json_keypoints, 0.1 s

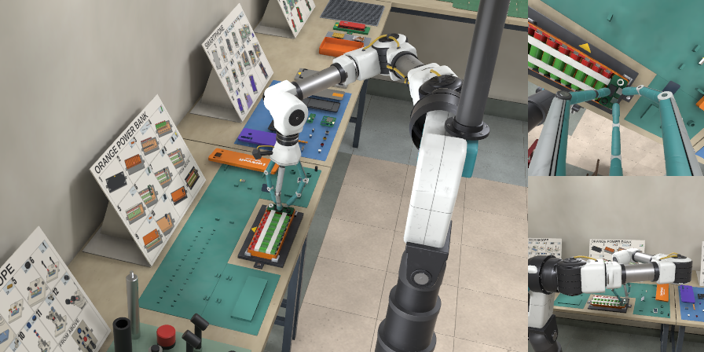R 403 -288 43, 0 0 -100, 1 -100 0, 28, tips 0 -19 198, 18 10 198, -18 11 199. Base. Camera 65 1356 1227, 20 -81 -55, -96 -27 6
{"arm": {"points": [403.3, -287.4, 163.1, 403.3, -264.0, 43.0, 403.7, -311.7, 43.2], "thumb": [0.0, -19.3, 198.2], "index": [17.7, 10.2, 198.4], "middle": [-18.2, 10.6, 198.6]}, "base": [0.0, 0.0, 0.000]}

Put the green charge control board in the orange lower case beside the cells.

{"arm": {"points": [403.2, -288.1, 156.9, 403.3, -272.2, 36.8, 403.6, -305.0, 37.0], "thumb": [0.0, -12.3, 196.2], "index": [7.7, 4.3, 195.3], "middle": [-8.2, 4.7, 195.4]}}
